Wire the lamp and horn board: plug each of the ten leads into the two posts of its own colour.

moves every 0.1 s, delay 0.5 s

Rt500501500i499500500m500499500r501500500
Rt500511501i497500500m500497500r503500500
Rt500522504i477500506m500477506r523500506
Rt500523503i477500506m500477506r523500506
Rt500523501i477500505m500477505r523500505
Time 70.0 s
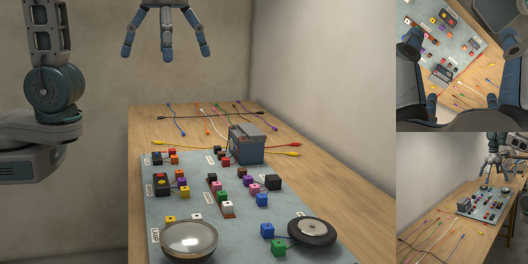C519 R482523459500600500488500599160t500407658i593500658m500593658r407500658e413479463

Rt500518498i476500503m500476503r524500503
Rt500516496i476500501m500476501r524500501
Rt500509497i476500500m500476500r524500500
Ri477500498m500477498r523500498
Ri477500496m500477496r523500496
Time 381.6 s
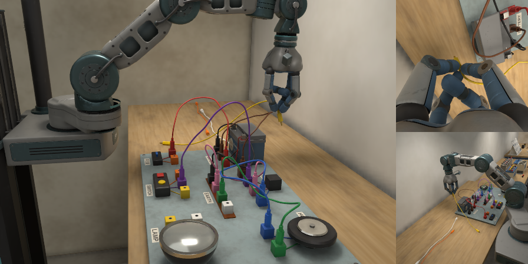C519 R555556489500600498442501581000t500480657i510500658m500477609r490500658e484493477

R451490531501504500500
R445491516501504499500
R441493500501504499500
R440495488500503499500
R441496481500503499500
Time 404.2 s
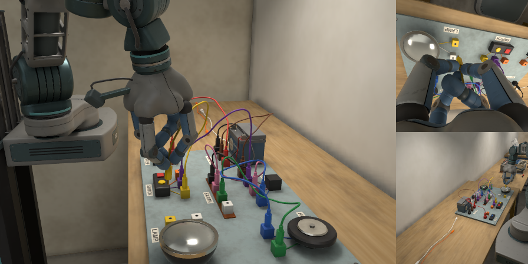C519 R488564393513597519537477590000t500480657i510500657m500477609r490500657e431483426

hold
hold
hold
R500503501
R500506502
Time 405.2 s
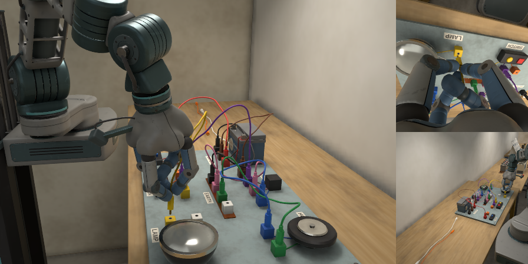C519 R489577393513597519537477590000t500480657i510500657m500477609r490500657e433485425

hold
hold
R500501500
Ri496500498
R499501499502500499500i495500497
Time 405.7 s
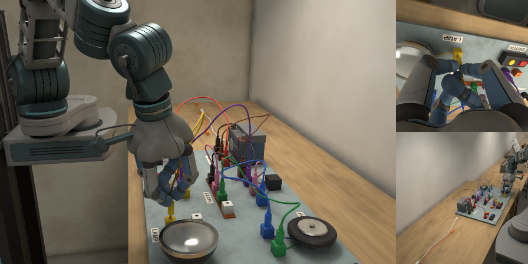C519 R489579393513597519537477590000t500480657i510500657m500477609r490500657e433486425

R499501498504500498500i493500496
R498502496506500497500i492500495
R498504497506499497500i490500494
R498507498i489500494
R500510500i488500494r505500498
R500511501r508500497
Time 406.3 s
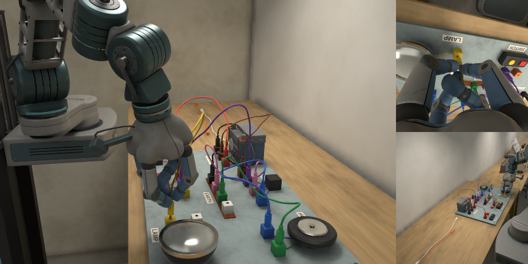C519 R488579393515597521537475589000t500480657i509500657m500477609r490500657e433487423

R499513501r511500495
R500515500i491500495r515500493
R500515500i491500496
R500516500i492500497r516500492
hold
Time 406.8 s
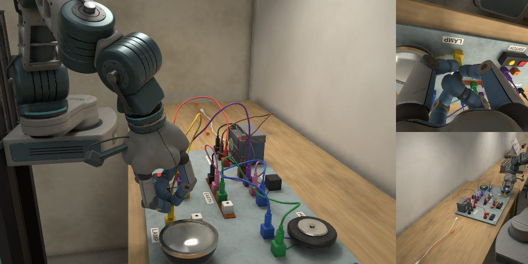C519 R488582392517595526535469588000t500480657i507500656m500477609r489500658e433489419

Ri499500500r505500497
R500509498r508500495
R500509498501501501500r511500493
Rr515500492
Ri497500499r517500491
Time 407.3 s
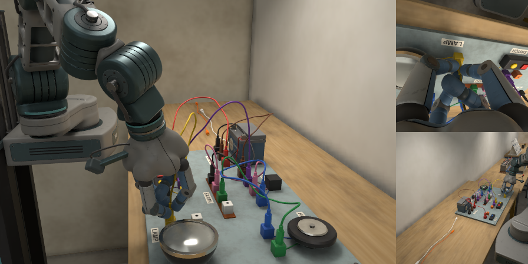C519 R488584393518595526535469589000t500480657i508500656m500477609r489500658e433490419

Rr516500492
Rt500493500i503500500r507500495
Rt500480500i509500500r491500500
Rt500479501i509500500
Rt500477500i509500500r491500500
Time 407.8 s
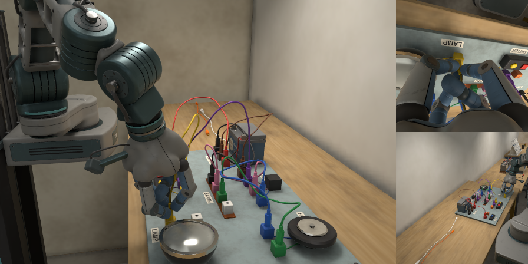C519 R488584392517595527535469588000t500480657i509500656m500477609r490500657e434490419

Rt500485500i509500499r491500499
Ri506500501r494500500
Ri503500502r497500501
hold
Rr501500501
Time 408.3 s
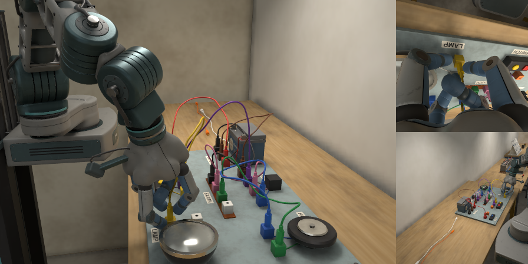C519 R488587392517595527536469588001t500457658i517500656m500477609r482500656e434491418

hold
hold
hold
R499494499
R498486497
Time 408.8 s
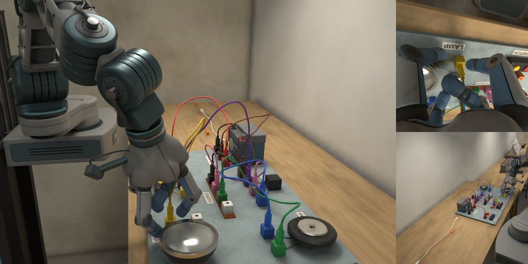C519 R488586392517595527536469588009t500449657i523500657m500477609r477500657e434491418

R496476493
R494467490
R492456488
R492448487499499500500
R493443491492498499500
R496442498486496498500e485481527
R502443514482494498500e479478541
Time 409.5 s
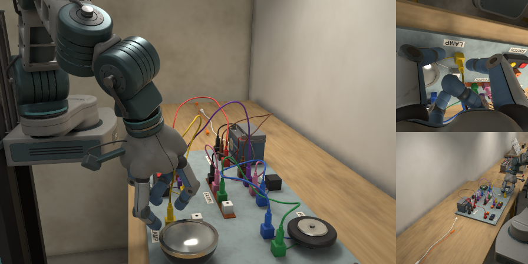C519 R487581390517595527536469588009t500449657i522500657m500477609r478500657e432489419

R507450527482492499500
R513465542486491500500
R516480552492491501500
R518492556497491502500
R519498558499492503500
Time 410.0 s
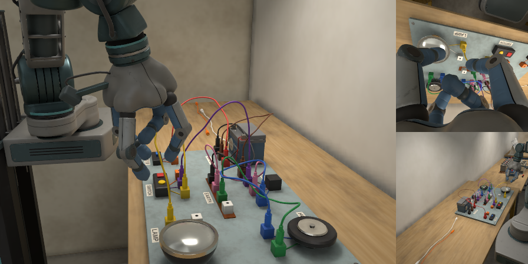C519 R484550386518597513532482593009t500449657i522500657m500477609r478500657e425480430

R519500559500492502500
R519500559501492502500
R519500557501492502500
R519501557501492503500
R518501558501492503500
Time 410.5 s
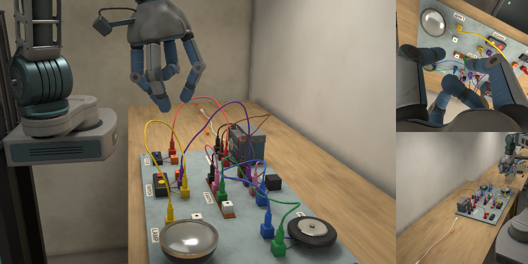C519 R491537410517599498516499599009t500449657i522500657m500477609r478500657e419473449

R519500558501492502500
R519500558501492501500
R518501558501492502500
R518502558502491502500
R519505557502491502500
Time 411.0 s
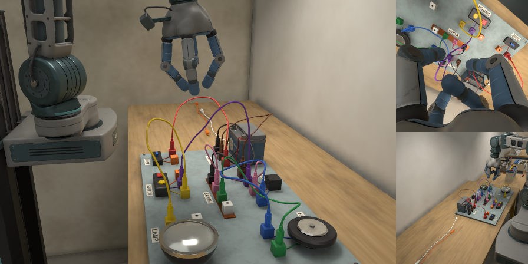C519 R501537441513599501502499600009t500449657i522500657m500477609r478500657e423473455

R518511556501492502500
R518519554501492502500
R516529550502492502500e533507514
R515537544502492503500
R512544537502493503500
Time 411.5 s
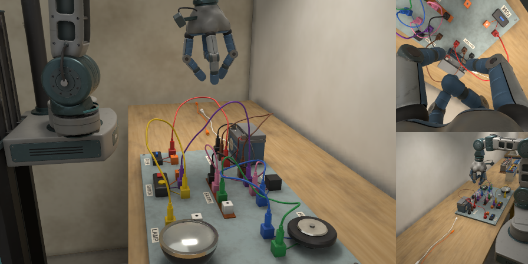C519 R511537472509600504487497599009t500449657i522500657m500477609r478500657e436473460

R512549534502494502500
R510551530502494502500
R508549527501494502500
R508544524501495502500
R507536520501496502500
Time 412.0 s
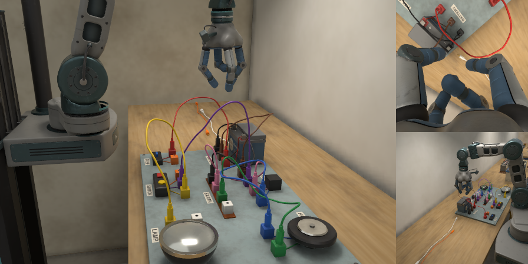C519 R520551499503600506473495596009t500449657i522500657m500477609r478500657e454477469

R505525514501497501500
R503516509
R501507504
R500502501501500500500
R500500499
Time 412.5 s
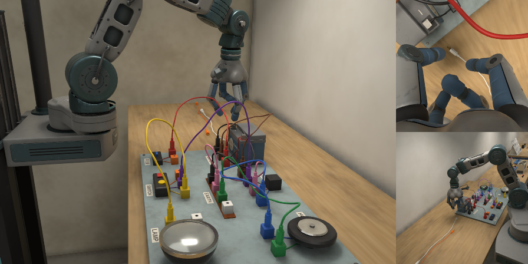C519 R524577514497600508463491593009t500449657i522500657m500477609r478500657e469483479

hold
hold
hold
R500506500
R500513500
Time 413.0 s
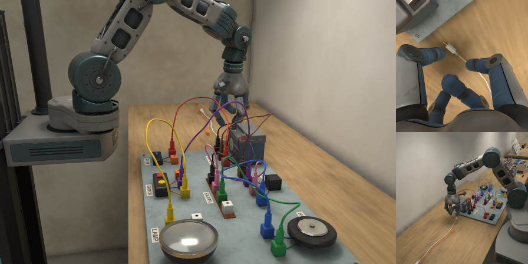C519 R526583518496599509461490592009t500449657i522500657m500477609r478500657e472485481

R500520500500499500500
R500523499
R499521499
R499516500e503508501
R500513500
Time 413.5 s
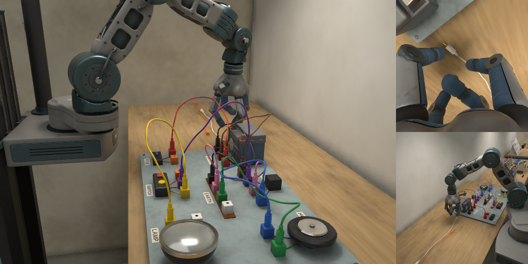C519 R526585518495599509461490592009t500449657i522500657m500477609r478500657e473486482

R500511499
hold
R500502500
hold
R500502501
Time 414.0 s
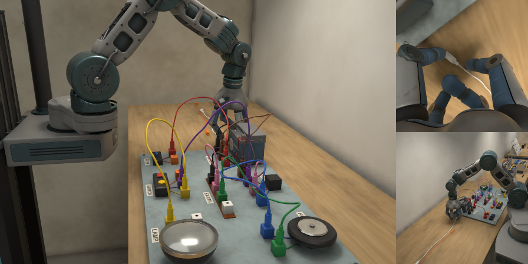C519 R525595517495599509460490591009t500448657i522500657m500477609r478500657e476490483

Rt500500501i491500500r509500500
hold
Ri491500500r509500500
Ri491500499r509500499
Rt500499500i493500499
Rr505500499
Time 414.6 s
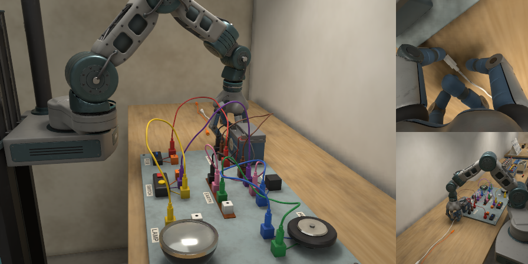C519 R526596517496600509461490591009t500449657i522500657m500477609r478500657e476490483

hold
Rt500499500
hold
hold
R500495500
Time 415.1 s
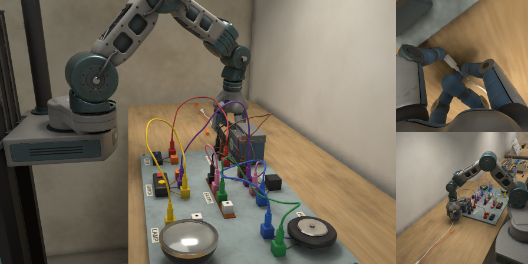C519 R526596517496600508461491591009t500449658i510500657m500477609r490500657e476490483

R500488500
R500479500t500501500
R500473500t500501500
R500476500
R500483500
R500491501
hold
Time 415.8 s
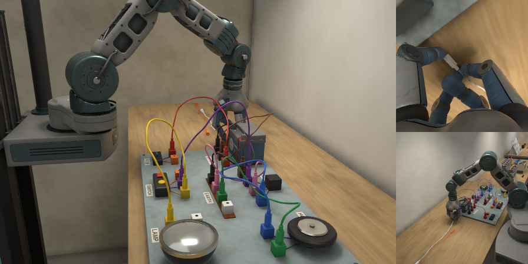C519 R525593517496599509460490591010t500448658i510500657m500477609r490500658e475488482

hold
R500500500
Rt500512500
Rt500519502
Rt500518503
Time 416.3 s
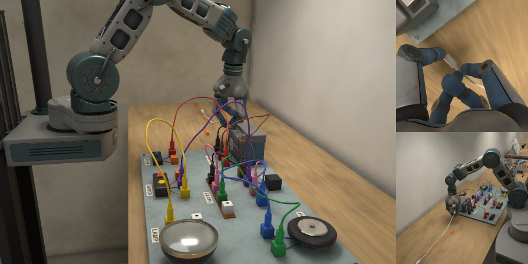C519 R526584518496599509461490591009t500449658i510500657m500477609r490500658e472486481

Rt500520500
Rt500516498
Rt500515496
Rt500515495
Rt500513495
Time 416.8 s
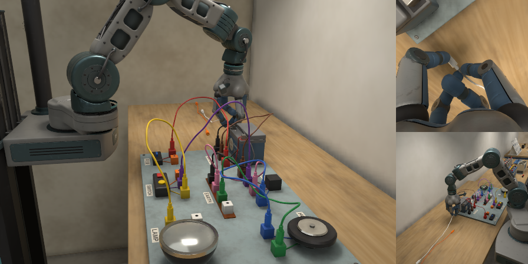C519 R526584518495599509461490591000t500465660i510500657m500477609r490500657e472486481

Rt500507497
Rt500499499
Rt500495501
Rt500494502
hold
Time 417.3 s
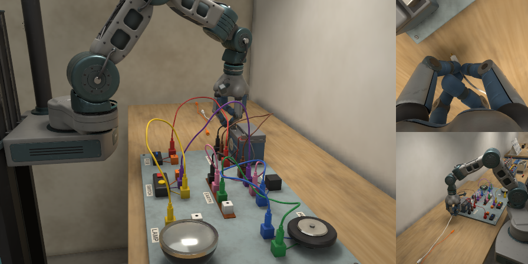C519 R526584518495599509461490591000t500487656i510500657m500477609r490500657e472486481

hold
hold
Rt500499500
hold
R500498500
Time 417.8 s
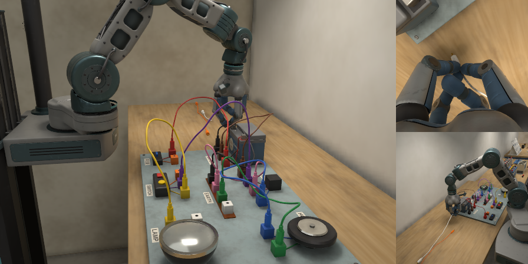C519 R526584518495599509461490591000t500481657i510500657m500477609r490500657e472486481

R501493501499501500500
R503486502499502499500
R505475504498504499500
R507464506497505499500
R510453509496507499500
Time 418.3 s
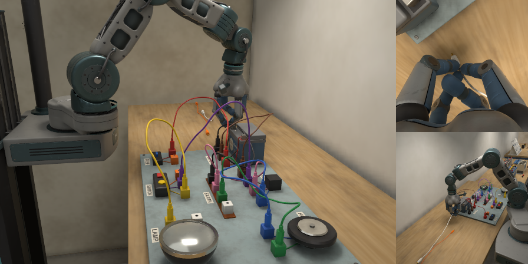C519 R526584518495599509461490591000t500480657i510500657m500477609r490500657e472486481

R514448511496508499500
R521449516497509498500
R529455522497510496500
R538467529499510495500
R543478535500510494500
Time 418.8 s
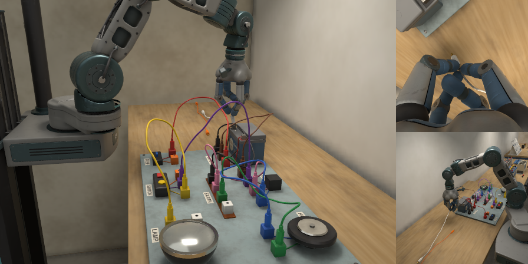C519 R529568520498600505468494595000t500480657i510500657m500477609r490500657e470482483

R547489536502509494500
R549496537503509493500
R552499531503510492500
R553499521503511492500
R548499495502512493500
